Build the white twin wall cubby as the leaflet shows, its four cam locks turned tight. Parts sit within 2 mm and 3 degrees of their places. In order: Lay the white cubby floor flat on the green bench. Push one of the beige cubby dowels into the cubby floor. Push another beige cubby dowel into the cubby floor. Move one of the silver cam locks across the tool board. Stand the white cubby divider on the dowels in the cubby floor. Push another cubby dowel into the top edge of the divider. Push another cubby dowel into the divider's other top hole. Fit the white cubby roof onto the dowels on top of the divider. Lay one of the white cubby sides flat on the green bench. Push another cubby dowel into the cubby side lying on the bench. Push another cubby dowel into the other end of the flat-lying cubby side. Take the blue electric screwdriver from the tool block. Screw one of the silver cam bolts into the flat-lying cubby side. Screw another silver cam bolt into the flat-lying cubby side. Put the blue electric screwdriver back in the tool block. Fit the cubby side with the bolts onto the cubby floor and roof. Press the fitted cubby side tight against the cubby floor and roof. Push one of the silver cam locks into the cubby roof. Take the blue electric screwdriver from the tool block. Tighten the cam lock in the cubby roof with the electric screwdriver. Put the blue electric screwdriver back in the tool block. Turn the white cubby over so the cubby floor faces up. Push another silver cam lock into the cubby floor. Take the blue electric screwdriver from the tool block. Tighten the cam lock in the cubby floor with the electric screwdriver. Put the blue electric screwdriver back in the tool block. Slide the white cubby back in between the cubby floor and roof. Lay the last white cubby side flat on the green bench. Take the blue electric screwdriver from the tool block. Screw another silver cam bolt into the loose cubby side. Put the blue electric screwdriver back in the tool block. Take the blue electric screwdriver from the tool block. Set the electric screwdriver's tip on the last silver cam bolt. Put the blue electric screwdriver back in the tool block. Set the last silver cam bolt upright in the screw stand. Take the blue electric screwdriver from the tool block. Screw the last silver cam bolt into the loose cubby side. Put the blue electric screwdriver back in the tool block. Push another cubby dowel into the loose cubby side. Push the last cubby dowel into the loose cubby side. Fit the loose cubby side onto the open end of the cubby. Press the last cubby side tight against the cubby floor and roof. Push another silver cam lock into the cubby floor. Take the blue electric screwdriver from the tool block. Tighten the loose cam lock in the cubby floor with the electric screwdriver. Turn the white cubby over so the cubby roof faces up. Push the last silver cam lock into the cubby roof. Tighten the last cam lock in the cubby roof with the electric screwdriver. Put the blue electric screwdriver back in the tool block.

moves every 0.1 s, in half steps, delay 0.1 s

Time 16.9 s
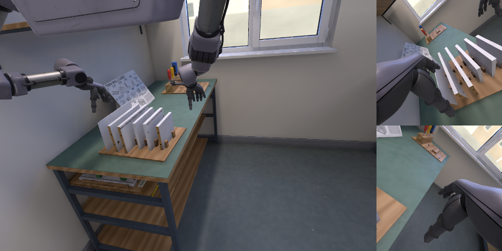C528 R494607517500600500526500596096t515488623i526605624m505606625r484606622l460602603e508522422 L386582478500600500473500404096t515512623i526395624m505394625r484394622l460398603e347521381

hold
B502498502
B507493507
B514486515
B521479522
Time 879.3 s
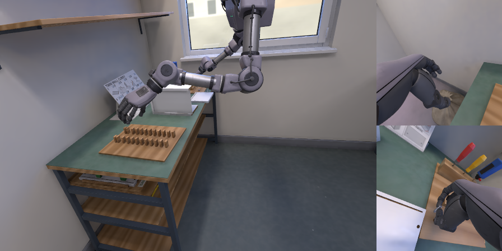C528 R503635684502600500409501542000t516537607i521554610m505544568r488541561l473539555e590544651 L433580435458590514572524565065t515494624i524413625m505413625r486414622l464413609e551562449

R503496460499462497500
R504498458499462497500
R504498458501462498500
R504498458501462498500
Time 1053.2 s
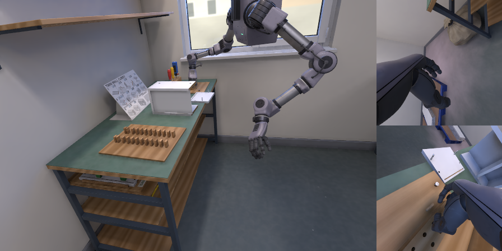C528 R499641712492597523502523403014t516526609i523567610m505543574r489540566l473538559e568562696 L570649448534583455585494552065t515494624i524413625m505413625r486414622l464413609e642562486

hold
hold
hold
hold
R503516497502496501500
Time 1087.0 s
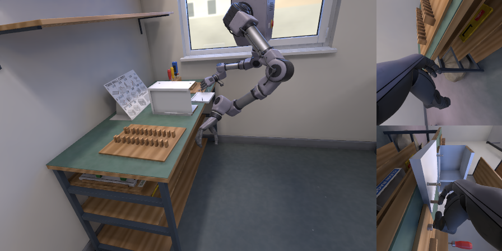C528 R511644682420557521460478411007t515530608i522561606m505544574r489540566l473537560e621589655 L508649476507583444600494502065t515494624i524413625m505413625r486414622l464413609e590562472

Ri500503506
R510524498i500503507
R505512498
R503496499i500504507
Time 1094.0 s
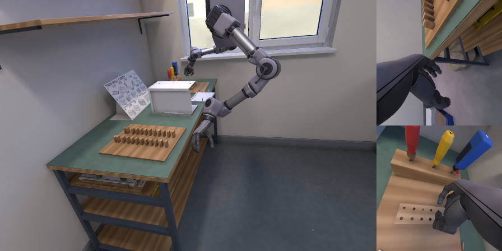C528 R491625729515596477429526565009t515530608i522563610m505544574r489540566l473537560e581560705 L503649467521583448596494528065t515494624i524413625m505413625r486414622l464413609e583562485

R500500500500500500500
hold
hold
R508508508497514497500
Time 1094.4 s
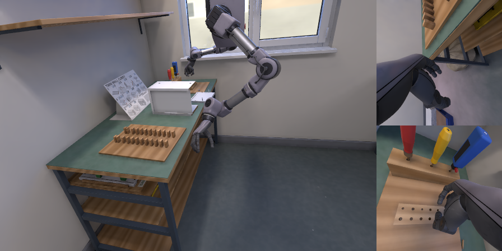C528 R491625729514596477429526565009t515530608i522563610m505544574r489540566l473537560e581560705 L503649467521583448596494528065t515494624i524413625m505413625r486414622l464413609e582562485

R517514518496530494500
R521516524496536494500
R519516523496536494500
R521516522496536494500
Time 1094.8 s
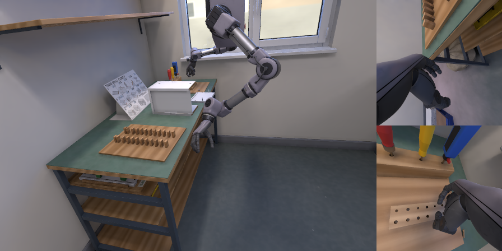C528 R494628733512595470448532579009t515530608i522563610m505544574r489540566l473537560e580562704 L503649467521583448596494528065t515494624i524413625m505413625r486414622l464413609e582562485

R519516521498536495500
R523516523498538495500
R522516520498538495500
R525516519499536493500
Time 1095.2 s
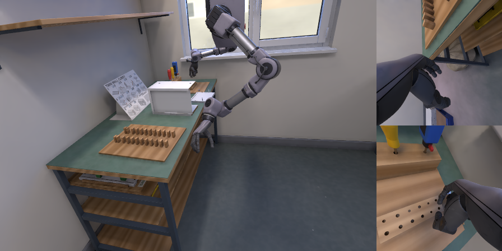C528 R499631737507594466473535590009t515530608i522563610m505544574r489540566l473537560e580563704 L503649467521583448596494528065t515494624i524413625m505413625r486414622l464413609e582562485

R523516518500536494500
R523514518502536494500
R525514519502536494500
R525514519502536494500
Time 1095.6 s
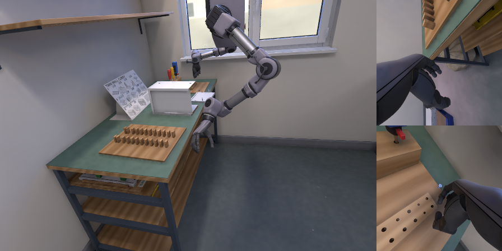C528 R504635741501594465500535594009t515530608i522563610m505544574r489540566l473537560e579565702 L503649467521583448596494528065t515494624i524413625m505413625r486414622l464413609e582562485

R525514519502536494500
R525514517502536494500
R526512515502536494500
R528512516504536495500
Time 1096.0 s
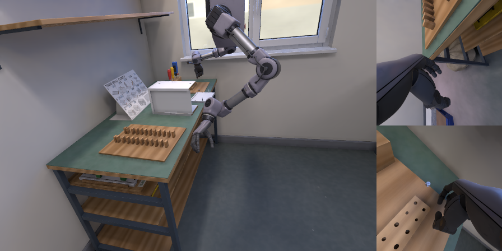C528 R509638745495594467526533591009t515530608i522563610m505544574r489540566l473537560e578566702 L503649467521583448596494528065t515494624i524413625m505413625r486414622l464413609e582562485

R528512516505536493500
R529512514505536493500
R529512514507536494500
R530512512507536494500
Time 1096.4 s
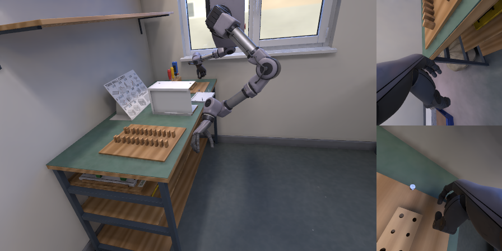C528 R515640749491596473551528581009t515530608i522563610m505544574r489540566l473537560e577567701 L503649467521583448596494528065t515494624i524413625m505413625r486414622l464413609e582562485

R530510510508536492500
R530508510509534493500
R532508511509534493500
R532510511509534493500
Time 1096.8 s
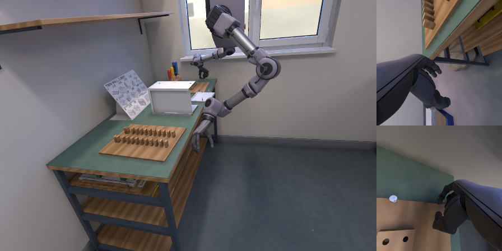C528 R522642751489598481572520566009t515530608i522563610m505544574r489540566l473537560e576568700 L503649467521583448596494528065t515494624i524413625m505413625r486414622l464413609e582562485

R530508510509534493500
R527506507509532493500
R526506506509528493500
R518504503506518496500
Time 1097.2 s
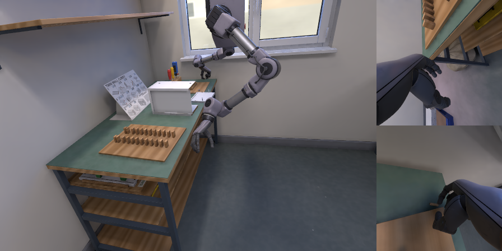C528 R528644754491599491587513548009t515530608i522563610m505544574r489540566l473537560e574570699 L503649467521583448596494528065t515494624i524413625m505413625r486414622l464413609e582562485

R512504503503510497500
hold
R500500500500502500500
hold
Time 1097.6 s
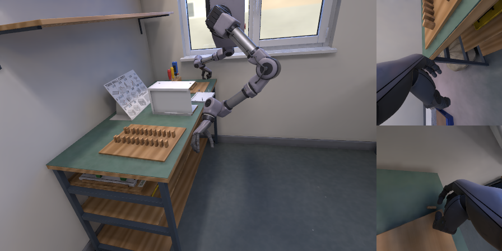C528 R529645754491599492589511544009t515530608i522563610m505544574r489540566l473537560e574570698 L503649467521583448596494528065t515494624i524413625m505413625r486414622l464413609e582562485

hold
hold
R503512508
R507524516501502498500
R508528516
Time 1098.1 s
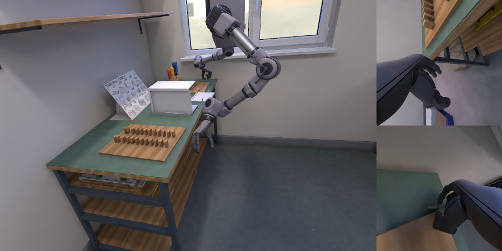C528 R530646755491599492589511544009t515530608i522563610m505544574r489540566l473537560e572571698 L503649467521583448596494528065t515494624i524413625m505413625r486414622l464413609e582562485

R506526511500502500500
R504522506
R501518503
R500518500
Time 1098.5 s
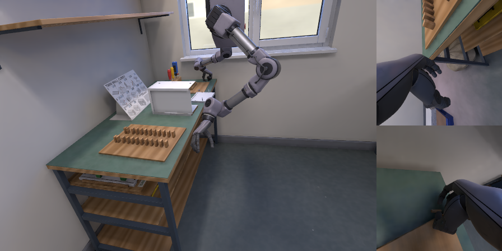C528 R531651757492599492590511543009t515530608i522563610m505544574r489540566l473537560e568573696 L503649467521583448596494528065t515494624i524413625m505413625r486414622l464413609e583562485

R500516500
R502516496
Rt503500503
hold
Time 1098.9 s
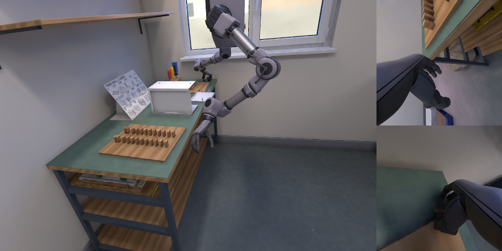C528 R530652758491599492590511543008t513530606i522563610m505544574r489540566l473537560e567574695 L503649468521583448596494528065t515494624i524413625m505413625r486414622l464413609e582562485

Rt504500504
Ri500498500
R504514495t503503503i500495500
hold
Rt502503502i499495500
Ri499495500
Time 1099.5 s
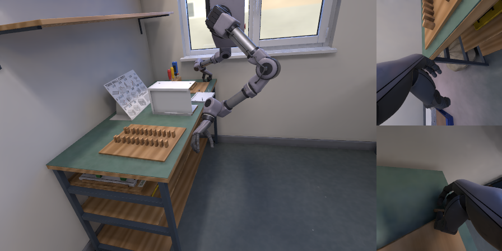C528 R530652758491599492589512543005t513531606i522558610m505544574r489540566l473537560e568574696 L503649468521583448596494528065t515494624i524413625m505413625r486414622l464413609e582562485

Ri500495500
Ri500495500
Rt503503503i500495500
hold
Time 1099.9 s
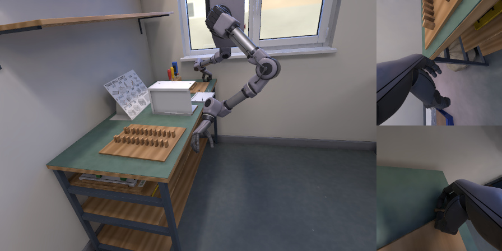C528 R530652758491599492589512543002t513531606i521553610m505544574r489540566l473537560e567574696 L502649468521583448596494528065t515494624i524413625m505413625r486414622l464413609e582562485

Rt503504503
Rt503504502
hold
Rt503505502
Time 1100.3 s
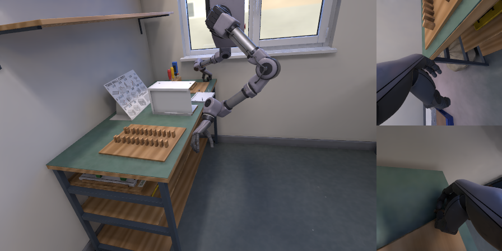C528 R530652758491599492589512543000t513532607i521550610m505544574r489540566l473537560e567574696 L502649468521583448596494528065t515494624i524413625m505413625r486414622l464413609e582562485

hold
hold
R509500495t503505502
R509486495
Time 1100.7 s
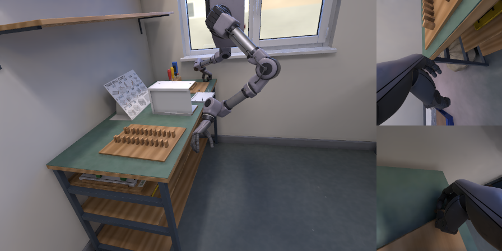C528 R530652758491599492590512543000t513533607i521550610m505544574r489540566l473537560e568574696 L502649468521583448596494528065t515494624i524413625m505413625r486414622l464413609e582562485

R505474498t501505501
R499466502t500505500
R499472502t500505500
R502484501t501501499i500498499
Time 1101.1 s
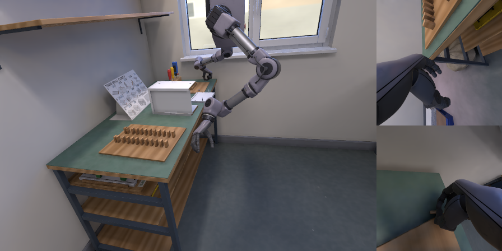C528 R531647757492599493590511543000t515539609i521550610m505544574r489540566l473537560e572570699 L503649468521583448596494528065t515494624i524413625m505413625r486414622l464413609e582562485

Rt501502498i500497498m500500498r500500498l500500498
R500498500t501502498m500500497r500500497l500500497
Rm500500497
Rm500500497r500500497l500500498
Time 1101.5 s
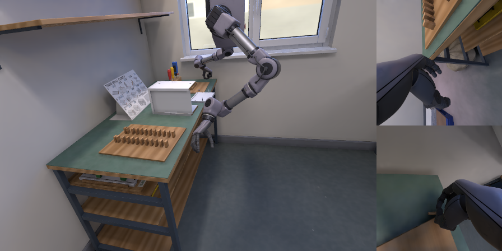C528 R531645757492599493590511543000t515540608i521550609m505544572r489540564l473538557e573570699 L503649467521583448596494528065t515494624i524413625m505413625r486414622l464413609e582562485

Rm500500497r500501498l500501498
Rr500501498
hold
hold
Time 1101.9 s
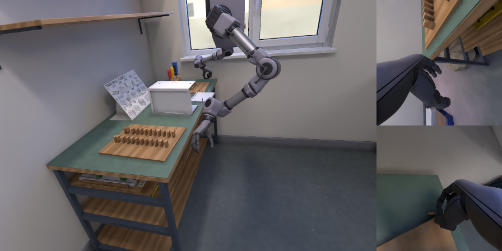C528 R531645757492599493590511543000t515540608i521550609m505544569r489541561l473538555e573570699 L503649467521583448596494528065t515494624i524413625m505413625r486414622l464413609e582562485

R484490487501486503500t500501499i500500499 L477472523505502509500
R468478474504470506500t500493502i501509501m500500502r500500502l500500502 L452446547512506518500
R461474469505464509500t501485501i502519501m500500505r500499505l500499504 L443434554513506521500
R461474469503464508500t501483499i502521500m500500505r500499505l500499504 L443434554512506522500
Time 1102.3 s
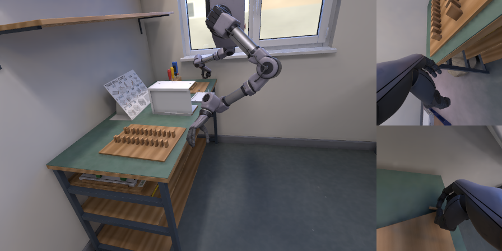C528 R525642753489599493581512558002t515534609i522558610m505544571r489541563l473538557e578569699 L494640475511588453597502525065t515494624i524413625m505413625r486414622l464413609e583561484

R461474469503464508500t500486499 L441434558514506523500
R461474469502464510500 L447440554513506521500
R464474468502464510500 L467462532508504512500
R463474469503464508500
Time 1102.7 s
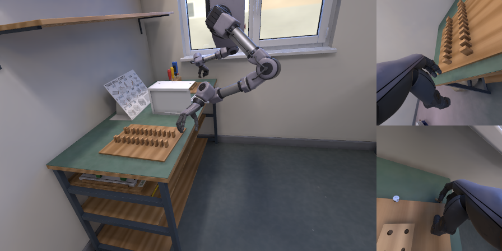C528 R517636746485599492561515577023t515520608i523572609m505544574r489540566l473537559e583567699 L483628486496592460597513522065t515494624i524413625m505413625r486414622l464413609e583562485

R461474469503464508500
R461476469503466508500
R463474469503464508500
R463474469503464508500
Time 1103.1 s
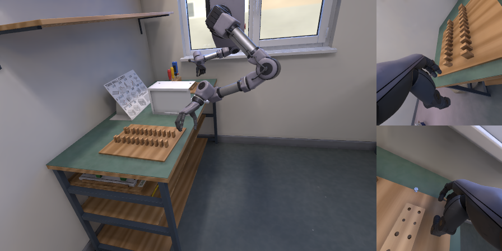C528 R509630739482598491538515591023t515520608i523573609m505544574r489540566l473537559e587566698 L483628486496592460597513522065t515494624i524413625m505413625r486414622l464413609e582562485

R461474469502464510500
R461474469502464510500
R461474469505464509500
R461474469505464509500
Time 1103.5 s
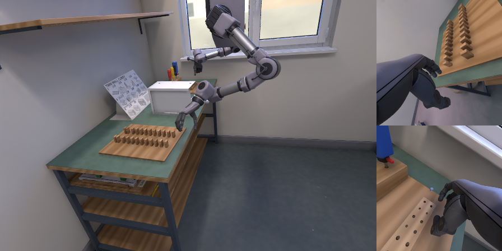C528 R500624732479597489511514598023t515520608i523573609m505544574r489540566l473537559e589564698 L483628486496592460597513522065t515494624i524413625m505413625r486414622l464413609e582562485

R461476469503466508500
R460474471503464508500
R460474471502464510500
R463474469502466510500
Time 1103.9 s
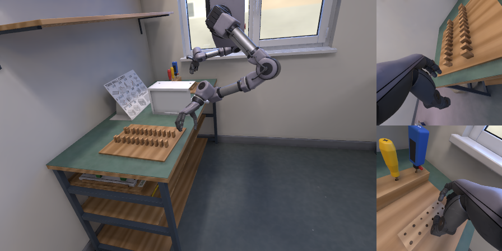C528 R492619726477596485484511598023t515520608i523573609m505544574r489540566l473537559e589564699 L483628486496592460597513522065t515494624i524413625m505413625r486414622l464413609e582562485

R463474469503464508500
R461474469503464508500
R458472470503464508500
R460474471503466508500
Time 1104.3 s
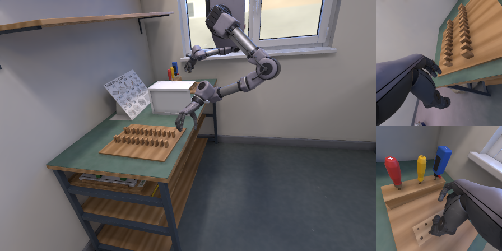C528 R484613719476595481458507591023t515520608i523573609m505544574r489540566l473537559e589563700 L483628486496592460597513522065t515494624i524413625m505413625r486414622l464413609e582562485

R460474471502464510500
R461474469502464510500
R463474469503464508500
R461474469503464508500
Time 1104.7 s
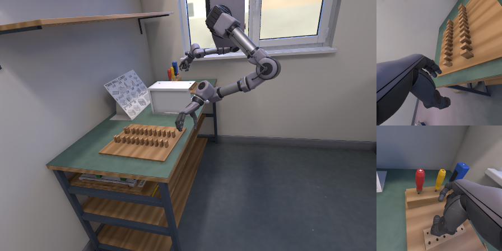C528 R475607712476594477436502576023t515520608i523573609m505544574r489540566l473537559e586563701 L483628486496592460597513522065t515494624i524413625m505413625r486414622l464413609e582562485

R458472470505464509500
R462474471503466508500
R477484482502480505500
hold
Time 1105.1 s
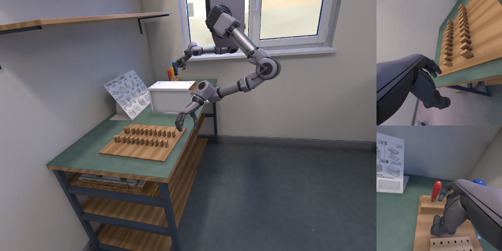C528 R468602706476594475420496560023t515520608i523573609m505544574r489540566l473537559e582565700 L483628486496592460597513522065t515494624i524413625m505413625r486414622l464413609e582562485

hold
hold
B500500499
B500500490
B500500473
